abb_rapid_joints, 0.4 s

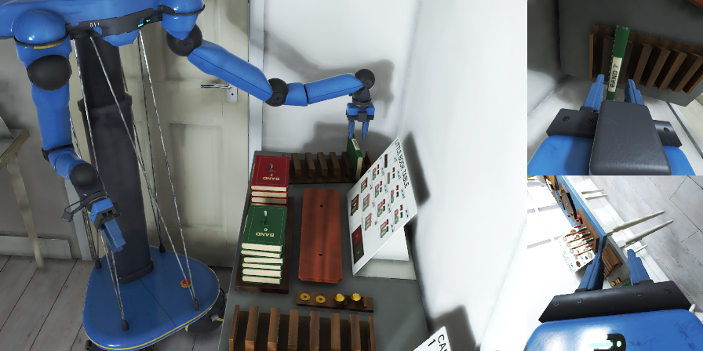R joints 4 -29 140 4 -57 -95, 429 -229 188, 81 0 -58, -58 0 -81, 43. L joints 63 49 53 0 -102 -97, 364 764 170, 0 0 -100, -56 -83 0, 40. Torso joints 651. Base. Camera 1569 -614 1209, -65 51 -57, 60 80 2
T_ROB_R: MoveAbsJ [4.5,-28.7,139.8,4.3,-56.8,-95.0], vmax, fine, tool0;
T_ROB_R: g_MoveTo 42.8;
T_ROB_L: MoveAbsJ [62.6,49.2,52.5,0.0,-101.7,-96.7], vmax, fine, tool0;
T_ROB_L: g_MoveTo 39.5;
Set_torso [650.5];
Set_base [0.0,0.0,0.0];

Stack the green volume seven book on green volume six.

T_ROB_R: MoveAbsJ [4.4,-28.7,139.7,4.2,-56.7,-94.9], vmax, fine, tool0;
T_ROB_L: MoveAbsJ [63.1,49.4,45.7,0.0,-95.1,-96.7], vmax, fine, tool0;
